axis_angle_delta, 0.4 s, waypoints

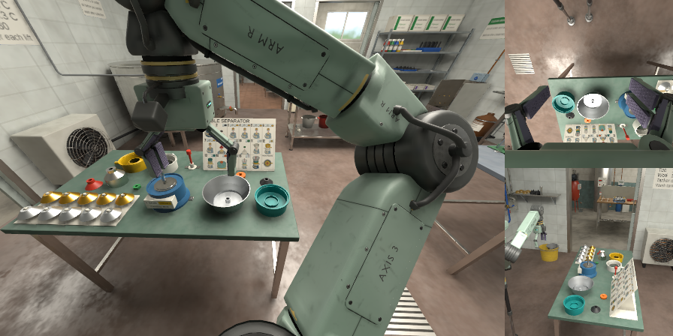R 482 122 403, 0 0 -100, 0 100 0, 120. Base. Camera 243 4 587, 81 5 -58, 6 -100 0

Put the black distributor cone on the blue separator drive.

position: 0.0 0.1 0.0; rotation: -0.88 0.48 0.02 0.1
base: 2.8 5.5 0.4
